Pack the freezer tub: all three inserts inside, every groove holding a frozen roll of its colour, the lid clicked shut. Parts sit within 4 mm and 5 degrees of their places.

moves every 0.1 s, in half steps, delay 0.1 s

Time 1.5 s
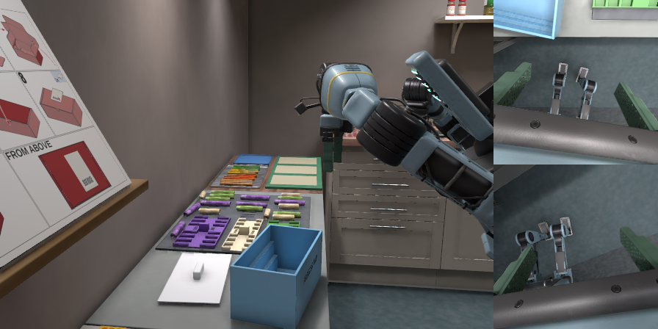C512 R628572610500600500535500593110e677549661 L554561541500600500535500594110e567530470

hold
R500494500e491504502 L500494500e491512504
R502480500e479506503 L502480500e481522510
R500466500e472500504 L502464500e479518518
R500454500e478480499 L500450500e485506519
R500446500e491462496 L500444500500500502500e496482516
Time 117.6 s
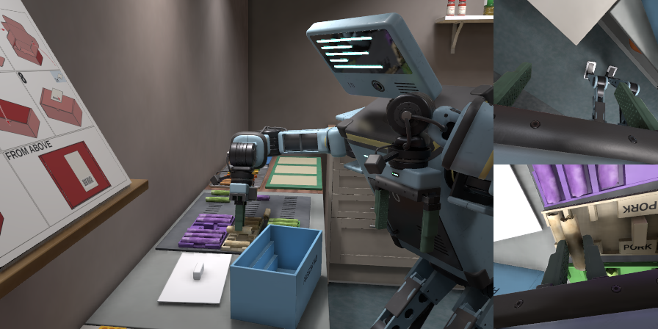C512 R495615576496595470517530594020e520566666 L569573448500600500463500593110e635546420

R501516502500500502500
R502528500
R500534500
R500530500
R500520500
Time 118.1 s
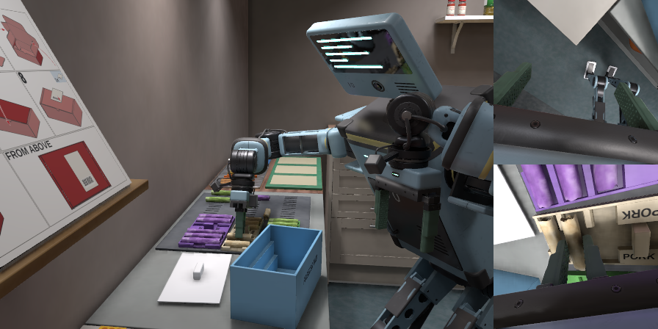C512 R496621576495595470517530594020e521569667 L569573448500600500463500593110e635546420

R500510500
hold
hold
R500500500500500500505
hold
hold
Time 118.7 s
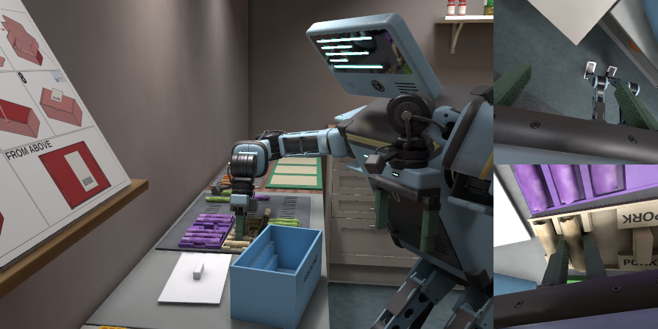C512 R495623576495595470517530594025e521570667 L569573448500600500463500593110e635546420

hold
hold
hold
hold
hold
R500484500
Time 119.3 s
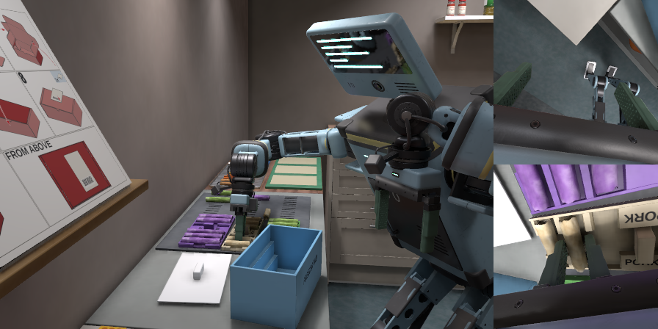C512 R495623576495595470517530594025e521570667 L569573448500600500463500593110e635546420

R500464502
R497452512
R496452526e510472519
R490468559504500499500
R487488591507498497500
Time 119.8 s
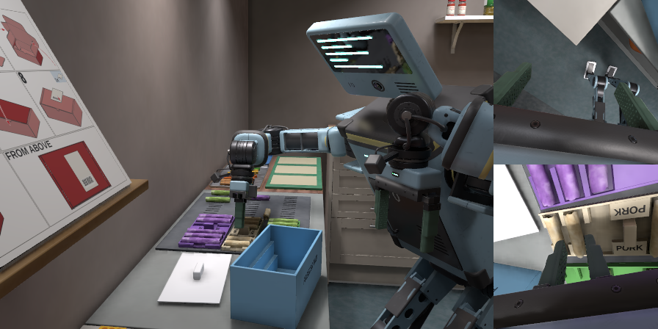C512 R495613580495595470516530594025e522566669 L569573448500600500463500593110e635546420

R483500615509498498500
R483502627509500498500
R482500629509500498500
R482500629509498498500
R482500629511498498500
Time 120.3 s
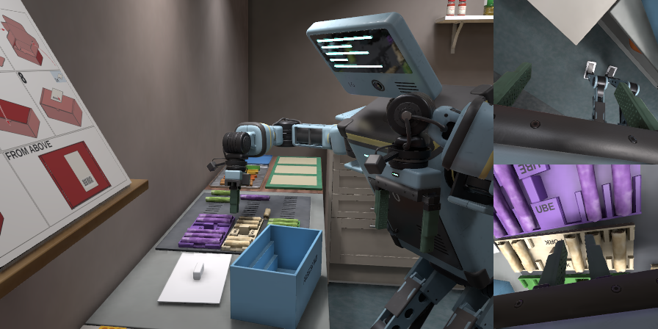C512 R490612612497597477516523596025e537561686 L569573448500600500463500593110e635546420

R482500631511498498500
R480500629509500498500
R480502629509500498500
R482500629511498498500
R482500629511498498500
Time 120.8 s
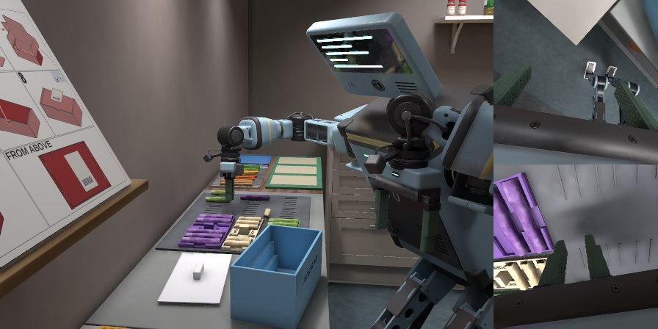C512 R485613648498599485515515598025e552557695 L569573448500600500463500593110e635546420

R482500629511500498500
R482500629508500500500
R482500629508498500500
R480500629511498498500
R482500623511498498500
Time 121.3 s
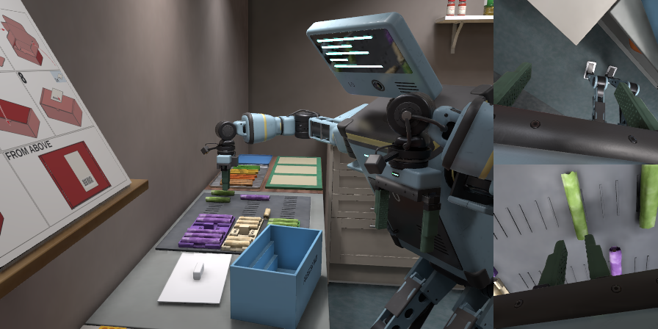C512 R480613684499600493514507599025e557555698 L569573448500600500463500593110e635546420

R484502611509500498500
R487504583506500499500
R490502551
R495502521504498501500
R499500506
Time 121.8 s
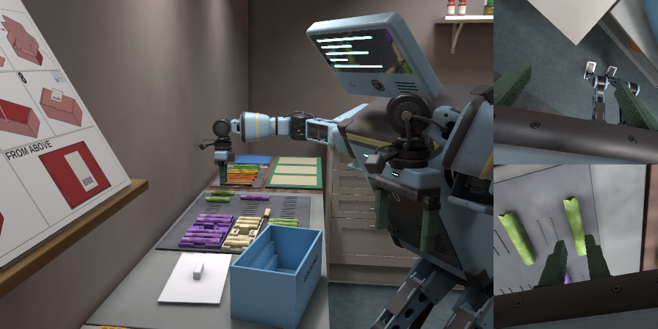C512 R477613707500600498514502599025e553556696 L569573448500600500463500593110e635546420

hold
hold
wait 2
R496510499500502500504
R494522501500502502500
R496540499
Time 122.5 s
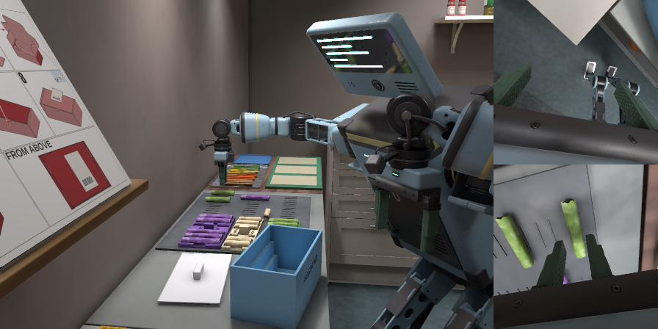C512 R476615707500600499514501599029e553557696 L569573448500600500463500593110e635546420

R500550500
R500542500
R500528500
R500514498
hold
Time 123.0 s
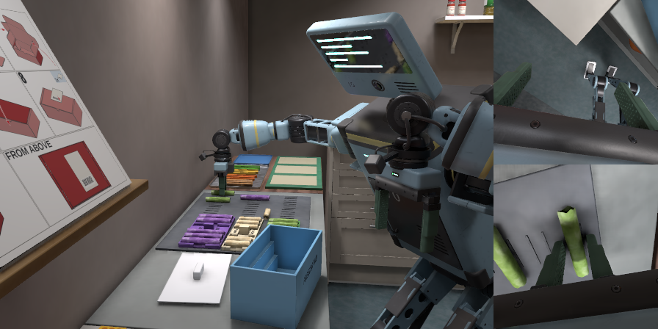C512 R476625707500600499514501599029e552558695 L569573448500600500463500593110e635546420

hold
hold
R500500500500500500490
hold
hold
hold
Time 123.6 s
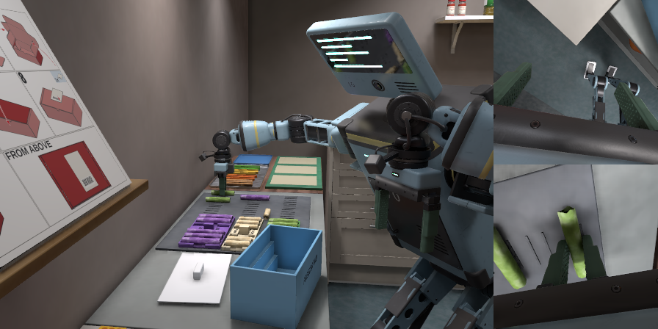C512 R476625707499600499514501599019e552558695 L569573448500600500463500593110e635546420

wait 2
R500480500
R500460498
R506444483
R513442464
R525462430
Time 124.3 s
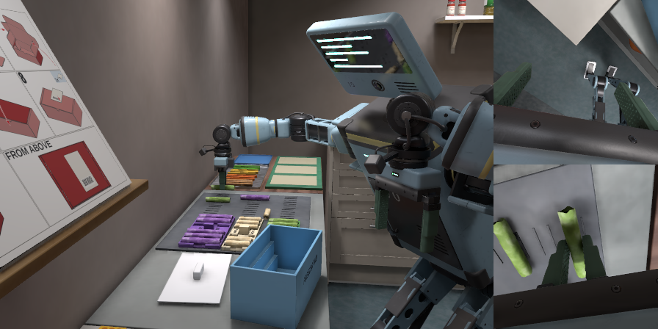C512 R477617705499600499514501599019e554557696 L569573448500600500463500593110e635546420

R534486397
R543498379
R545502371
R547502367
R546502365498500500500
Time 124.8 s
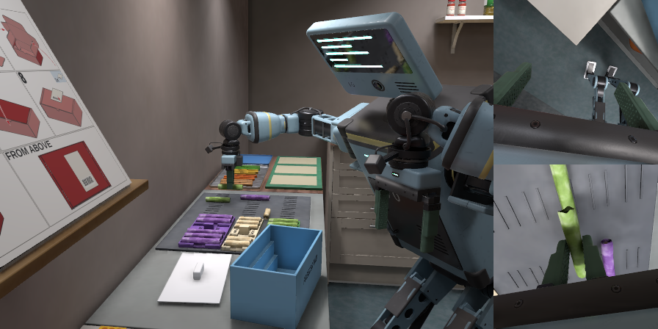C512 R486612678499600500514500599019e561552699 L569573448500600500463500593110e635546420

R546502365
R546502367498500500500
R546502367
R546502367498500500500
R546502367e429534463
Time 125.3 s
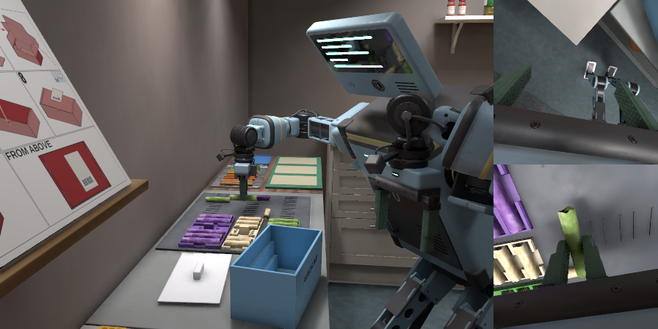C512 R499612642499600500514501599019e555556697 L569573448500600500463500593110e635546420

R546500367e421536451
R546498367e412536436
R546502367498500500500e408538419
R543502368e408536402
R545500369
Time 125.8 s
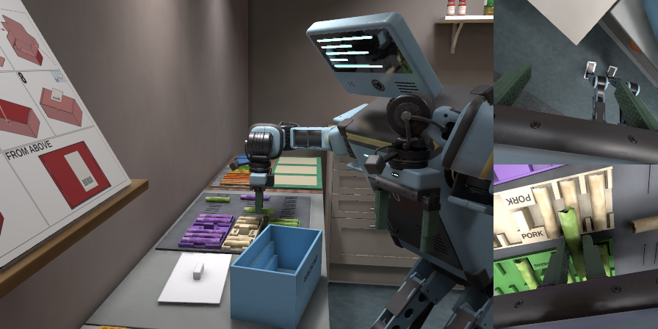C512 R511612606499600499514501599019e532566681 L569574448500600500463500593110e635546420

R544502373498502500500
R542502382
R533512411
R521520443
R508516473
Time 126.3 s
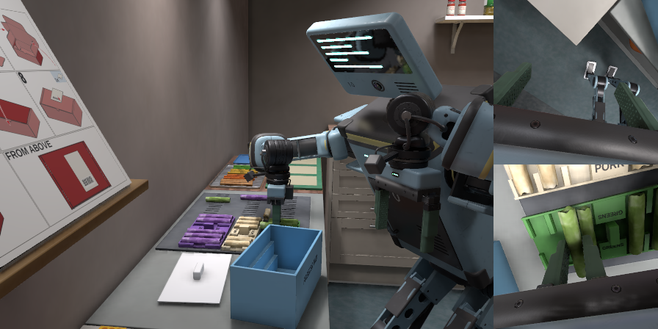C512 R523613574499600499514501599019e513574650 L569574448500600500463500593110e635546420

hold
hold
hold
hold
R501506502500498500500
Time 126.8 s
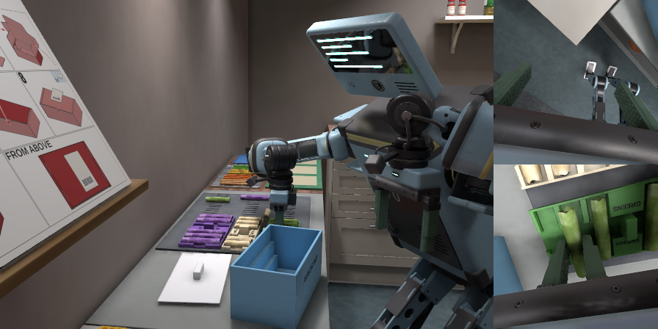C512 R524615571499600499514501599019e513576647 L569573448500600500463500593110e635546420

R503516503500498498500
R504530501
R502538500
R500532500
R500520500
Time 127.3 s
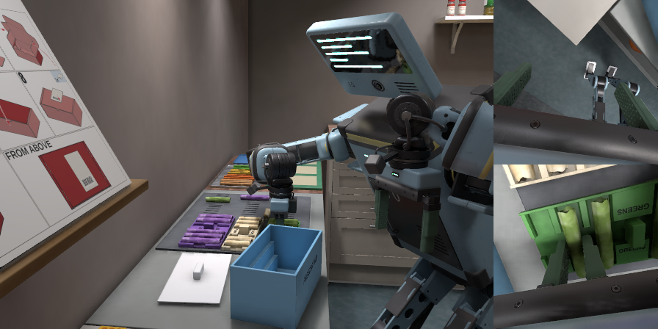C512 R524622571500600499513501599019e514579648 L569574448500600500463500593110e635546420

R500510500
Re500494502
hold
hold
R500500500500500500506
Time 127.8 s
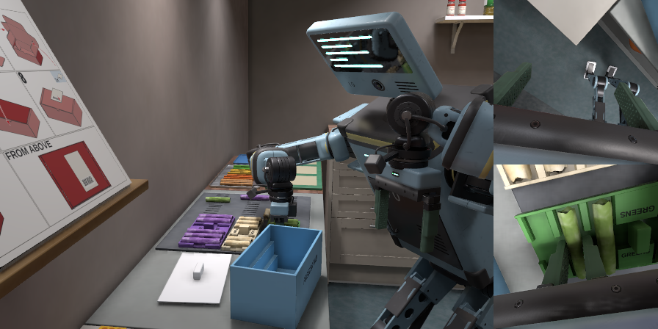C512 R524624571500600499513501599019e514579648 L569573448500600500463500593110e635546420

hold
hold
hold
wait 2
R500482500
R500462502
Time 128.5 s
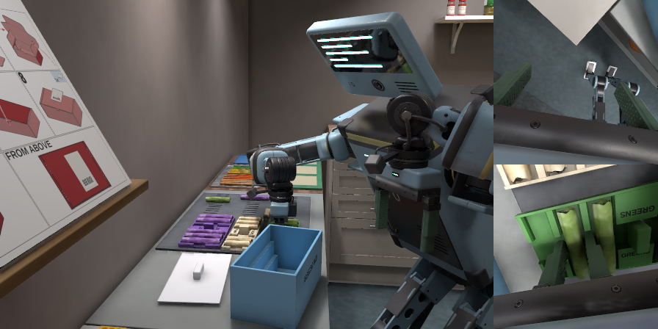C512 R524624571500600499513501599025e514579648 L569573448500600500463500593110e635546420

R499450512
R495450530
R491466564
R488488596
R484500620
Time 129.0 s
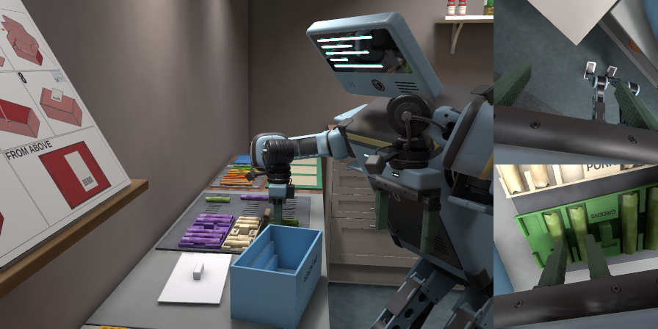C512 R523613581500600499513501599025e515573655 L569574448500600500463500593110e635546420

R484500630
R484500632502502500500
R484500632
R484498632
R484498632
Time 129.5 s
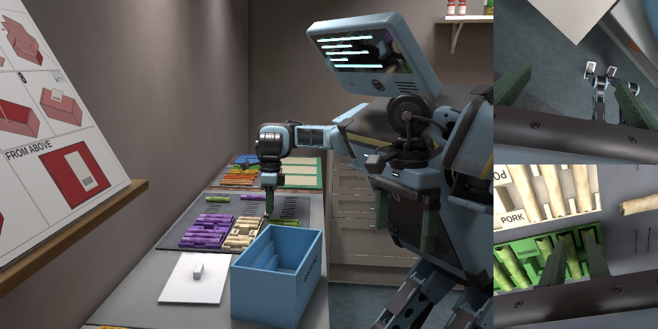C512 R518613616500600499514501599025e540563688 L569574448500600500463500593110e635546420

R482500631
R482500631502500499500e604452539
R484498632e593464526
R484498632e582470517
R484500632502502500500e568472510
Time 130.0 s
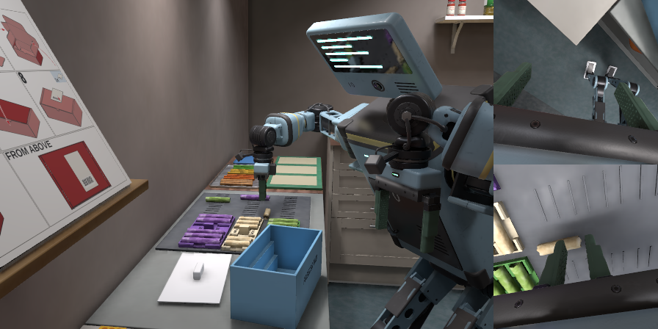C512 R513613652500600499515501599025e570549702 L569573448500600500463500593110e635546420

R484500630e549480503
R483500625e536486502
R485502616e522494501
R490502586
R494502554
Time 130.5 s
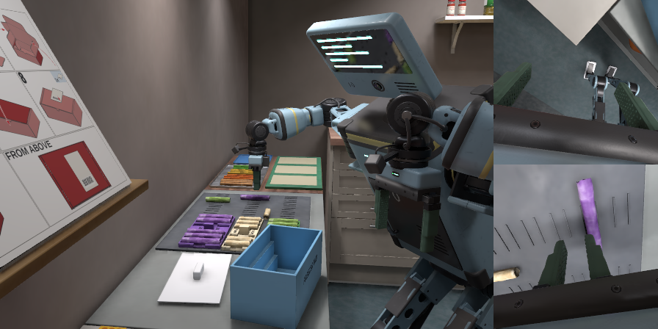C512 R509613686500600499516501599025e583544703 L569573448500600500463500593110e635546420

R496502524
R499500506
hold
hold
R496510499500498500503
R492524498
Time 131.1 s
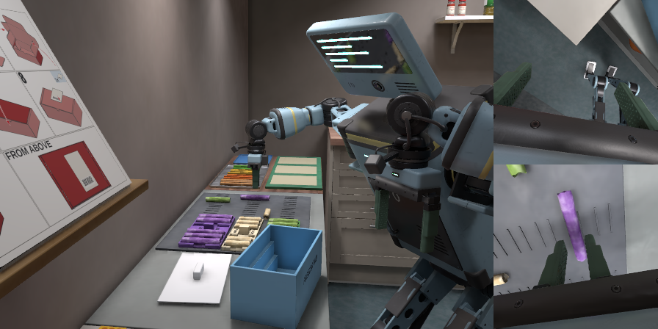C512 R509613690500600499516501599025e584543703 L569573448500600500463500593110e635546420

R494540499500498500500
R498548500
R500542500
R500528500
R500514500
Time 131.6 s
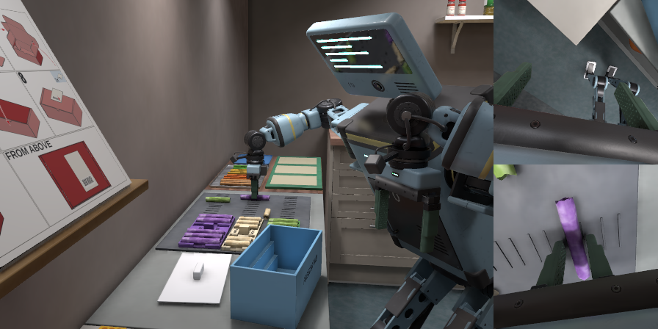C512 R508624690500600499514501599028e581545703 L569573448500600500463500593110e635546420

hold
hold
hold
R500498500498500500491
hold
R500500500
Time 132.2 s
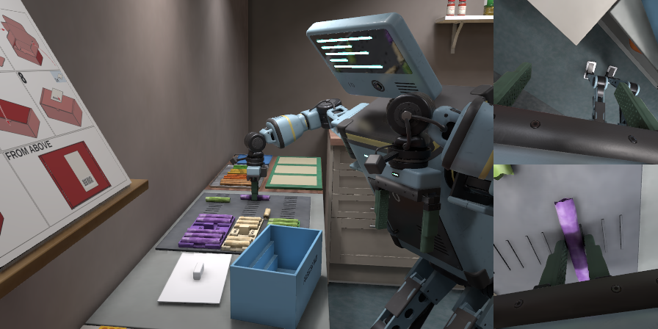C512 R508625690500600499514501599020e580545703 L569573448500600500463500593110e635546420

hold
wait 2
R500484500
R499464498
R494446488
R487442474e498506501
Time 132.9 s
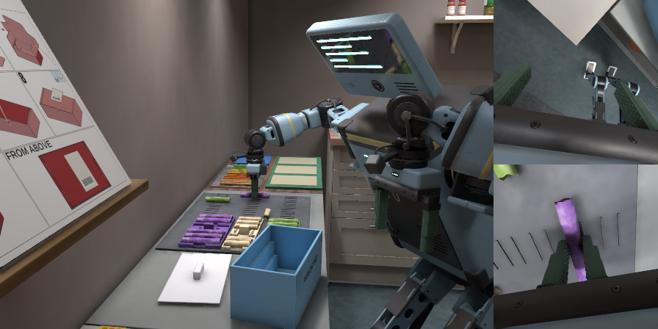C512 R507621690500600499514501599019e581544703 L569573448500600500463500593110e635546420

R476460445
R460484415
R453500393
R449502385
R447500383
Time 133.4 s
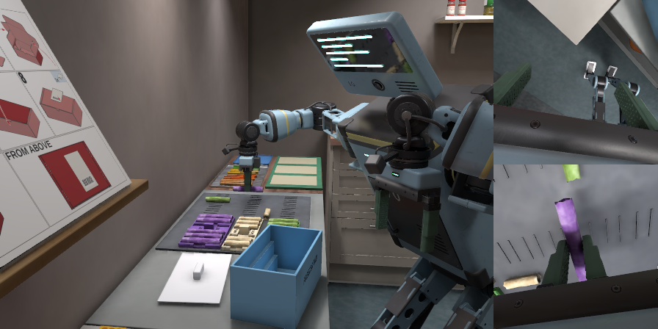C512 R500612672500600499514501599019e571548702 L569574448500600500463500593110e635546420

R448500381500500502500
R448502381
R448502381
R448500381
R447500383e409536425
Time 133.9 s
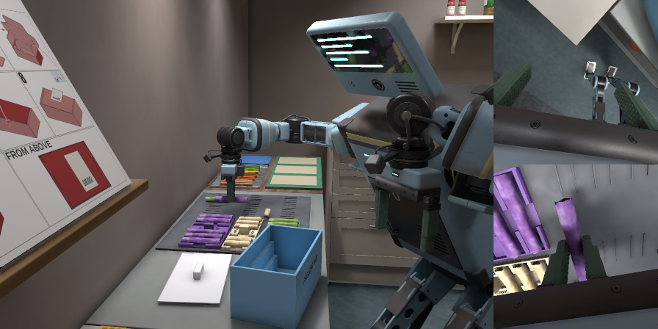C512 R485613640500600499514501599019e545560691 L569573448500600500463500593110e635546420

R450502388e418528421
R454504397e430522422
R467512422e451514439
R480518452500498502500e474512463
R490514479
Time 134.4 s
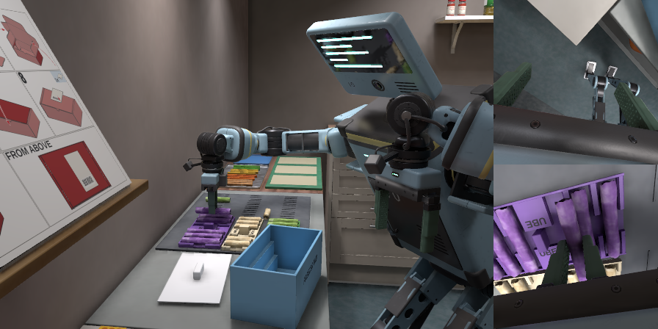C512 R473614612500600499514501599019e524568671 L569574448500600500463500593110e635546420

hold
hold
hold
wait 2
R502506499
R505516497500502498500
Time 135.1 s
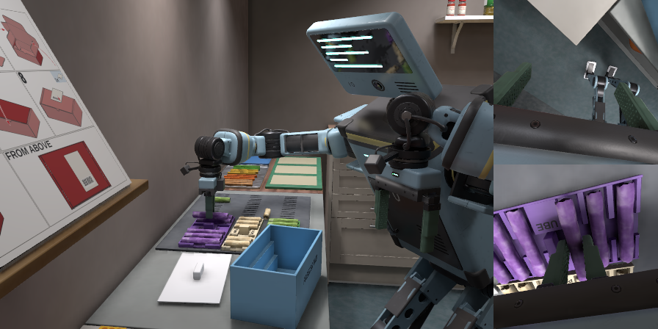C512 R472615609499600499513501599019e522569669 L569573448500600500463500593110e635546420

R504528499
R502534500500500500500
R500530500
R500518500
R500508500
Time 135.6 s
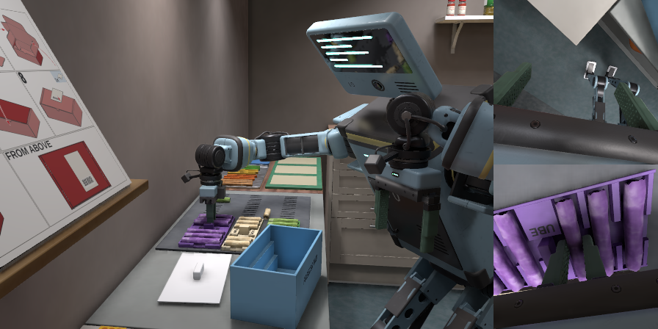C512 R473622609500600499514501599019e523572669 L569573448500600500463500593110e635546420

R500502500
hold
hold
R500502500500500500506
hold
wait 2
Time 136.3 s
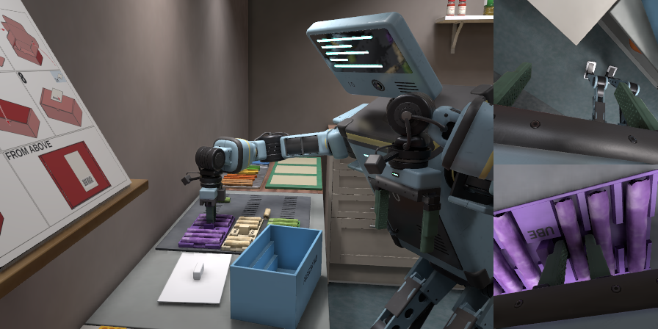C512 R473623609500600499514501599025e523572669 L569573448500600500463500593110e635546420

hold
hold
R500482500
R500464502
R500452510
R500450527
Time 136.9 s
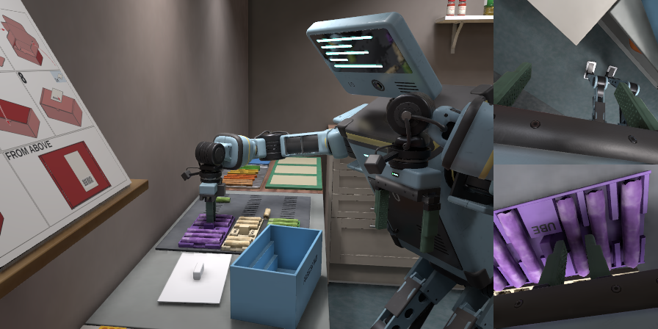C512 R473618609500600499514501599025e523571669 L569573448500600500463500593110e635546420

R500466560
R501488591
R500498615
R501500626
R501500630
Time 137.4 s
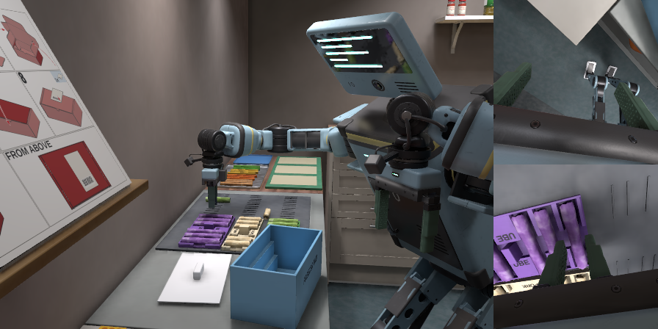C512 R473612631500600499514501599025e531566679 L569573448500600500463500593110e635546420

R501500630
R501498628502502499500
R501498628
R502502624
R500502613
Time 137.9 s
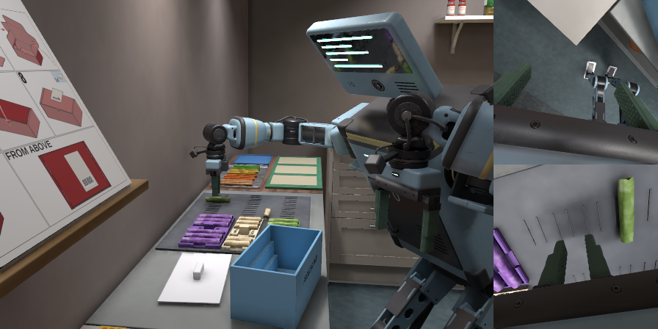C512 R473613666500600499515501599025e545560691 L569573448500600500463500593110e635546420

R499502582
R500502551
R500500525
hold
hold
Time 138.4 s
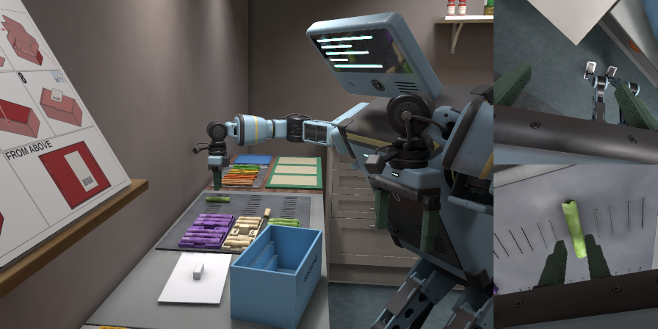C512 R473613683500600499515501599025e550558694 L569573448500600500463500593110e635546420

hold
R500510498500498500503
R500524500
R500540500
R500550500
R500542500
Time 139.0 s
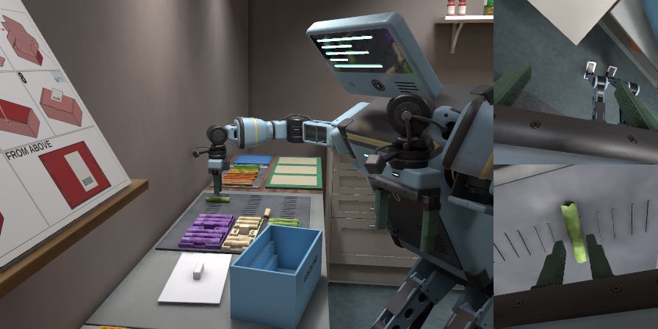C512 R473618683500600499514501599028e550559694 L569573448500600500463500593110e635546420

R500528502
R500514500
R500504500
hold
hold
R500500500500500500491
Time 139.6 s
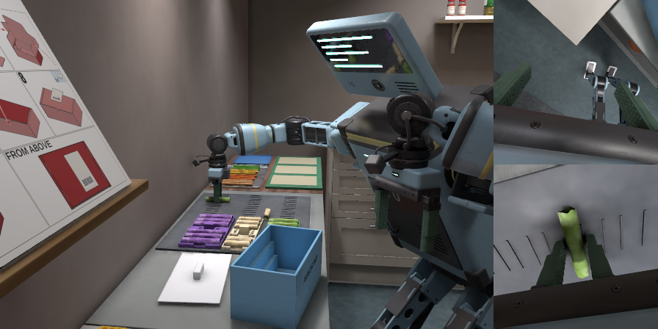C512 R473625683500600499514501599028e549560694 L569573448500600500463500593110e635546420

hold
hold
hold
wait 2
R500482500
R500464498
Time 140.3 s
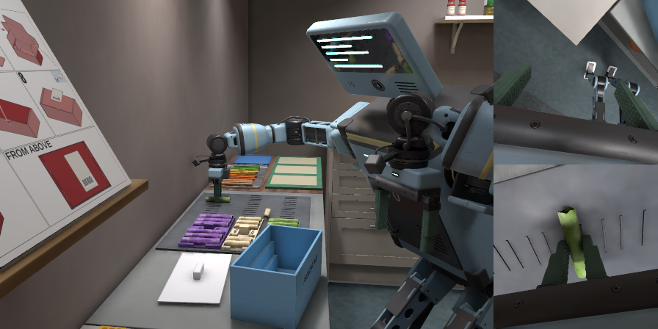C512 R473624683500600499514501599019e549560694 L569573448500600500463500593110e635546420

R505448489
R510442474
R523458444
R535482414
R543498393
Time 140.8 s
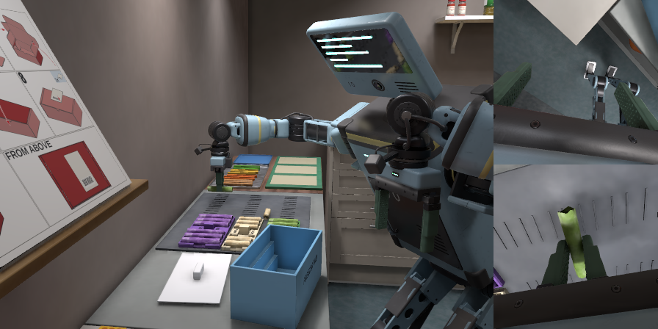C512 R477612674500600499514501599019e551558695 L569573448500600500463500593110e635546420

R548500384
R549500380
R549502380498500500500
R549502380e469512483 Le500500502
R549500380498500500500e457514473
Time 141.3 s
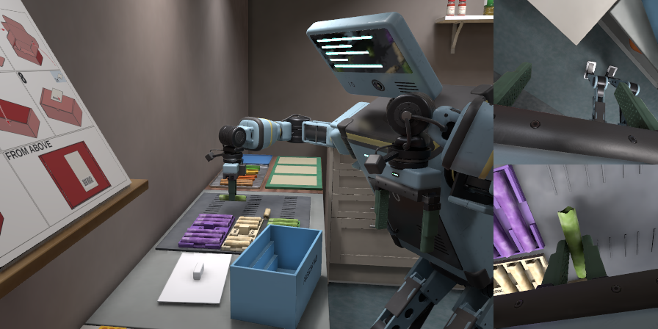C512 R490612642500600500514500599019e549559694 L569573448500600500463500593110e635546420

R547500379e449520465
R549502380e441526455
R549500380
R549500380498500500500
R549500380
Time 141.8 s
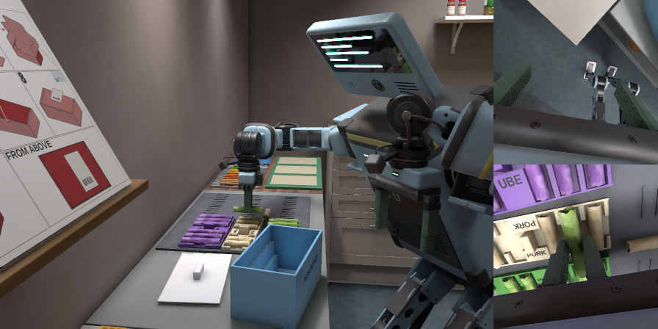C512 R503612609500600500514500599019e534565683 L569573448500600500463500593110e635546420

R549500380e430526412
R549500380
R548500382
R547502386
R543504395498500500500e460496398
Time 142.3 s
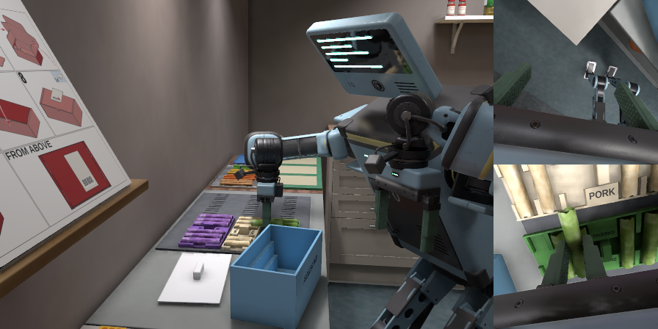C512 R517612577500600500513500599019e516572656 L569573448500600500463500593110e635546420

R532512423e474486426
R519518453e488498454
R509514479
hold
R500500500
